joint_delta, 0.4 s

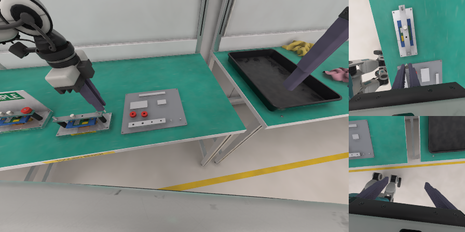R joints 135 61 -100 107 -59 111 -129, 360 -300 286, 0 0 -100, 0 -100 0, 128. L joints 115 63 -106 114 -77 91 -28, 408 292 123, 1 -1 -100, 98 22 0, 13. Torso joints 290. Base. Camera 143 5 443, 59 4 -81, 6 -100 0

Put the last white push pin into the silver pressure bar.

R499501499502499499500500 L510615492465464544359496 T501 B500500500
